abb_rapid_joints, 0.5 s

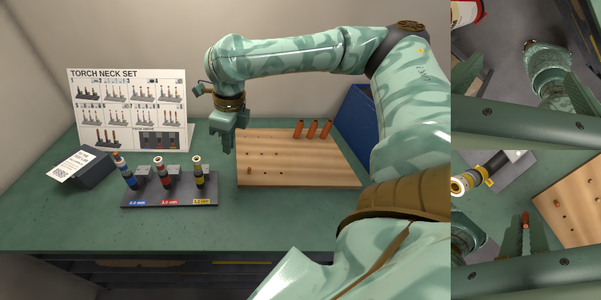R joints 124 63 -110 122 132 -104 61, 423 -286 183, 0 0 -100, 46 -89 0, 11. L joints 145 65 -109 122 158 -122 98, 383 290 299, 0 0 -100, 0 -100 0, 110. Torso joints 271. Base. Head -40 44. Camera 157 -53 510, 55 -46 -69, -64 -77 0
T_ROB_R: MoveAbsJ [124.1,63.4,-109.7,121.8,132.5,-104.3,61.3], vmax, fine, tool0;
T_ROB_R: g_MoveTo 10.7;
T_ROB_L: MoveAbsJ [144.5,64.7,-109.2,122.5,158.5,-121.6,98.5], vmax, fine, tool0;
T_ROB_L: g_MoveTo 110.0;
Set_torso [271.0];
Set_base [0.0,0.0,0.0];
Set_head [-40.0,43.9];

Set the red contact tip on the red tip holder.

T_ROB_R: MoveAbsJ [122.2,42.7,-103.0,108.3,139.0,-105.5,48.6], vmax, fine, tool0;
T_ROB_R: g_MoveTo 0.0;
T_ROB_L: MoveAbsJ [144.5,64.8,-109.2,122.5,158.5,-121.6,98.4], vmax, fine, tool0;
Set_base [0.0,0.1,0.0];
